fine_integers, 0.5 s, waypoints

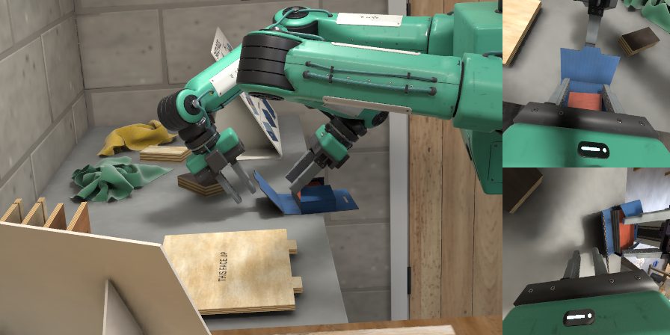R 566 -43 37, -52 -11 -85, -83 -17 53, 24. L 466 -66 51, 70 14 -70, 18 -98 -1, 64. Base. Camera 322 1517 582, 14 -94 -30, -99 -12 -6
56619,-4273,3714,20643,-16891,-4817,2400,46606,-6594,5088,-28064,-2537,-11872,6353,0,0,0

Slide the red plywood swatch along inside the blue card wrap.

56625,-4280,2990,20639,-16885,-4811,2400,44305,-7101,5043,-30069,-2827,-6613,2935,6,4,-2
